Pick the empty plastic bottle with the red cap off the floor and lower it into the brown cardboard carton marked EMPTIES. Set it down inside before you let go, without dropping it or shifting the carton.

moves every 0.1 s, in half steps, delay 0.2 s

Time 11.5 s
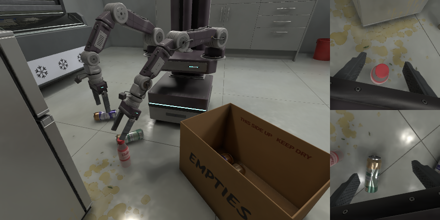C530 R405614450500600500431500573110e435502486 L434623403452579461438500578078e508533461

L500548500
L503538500
L501524501
L500510500
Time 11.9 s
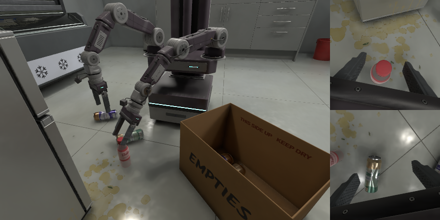C530 R405614450500600500431500573110e435502486 L434633403452579462438500578078e508544462

L500502500
hold
L500498500500500500460
L500498500500500500460
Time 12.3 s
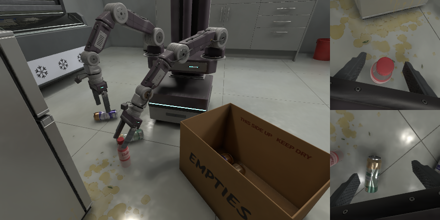C530 R405614450500600500431500573110e435502486 L435636403452579462438500578078e508546462

L501498501500500500460
L501498501500500500460
L500498500500500500489
hold
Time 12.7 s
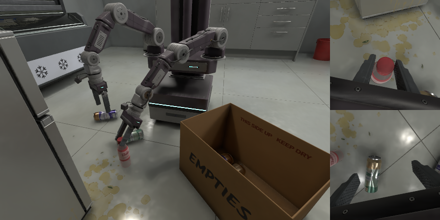C530 R405614450500600500431500573110e435502486 L435636403452579462438500578038e508546462

hold
L501498501
L501496501
L501486501
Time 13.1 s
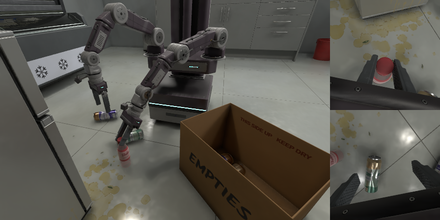C530 R405614450500600500431500573110e435502486 L434636403452579462438500578032e508546462

L500470500
L501446499
L504426498
L511412497500498500500
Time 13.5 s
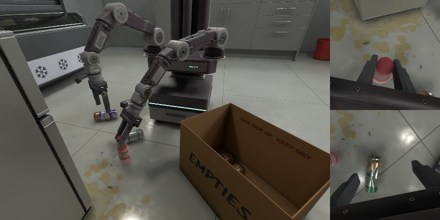C530 R405614450500600500431500573110e435502486 L435630403452579462438500578032e508539461

L517412494
L518428493500498500500
L514452494500498500500
L508476497500498500500
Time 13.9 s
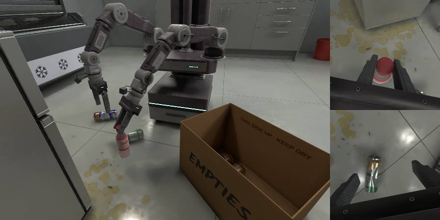C530 R405614450500600500431500573110e435502486 L438612402452579461437500577032e510522461

hold
hold
hold
L500498500
L501494499
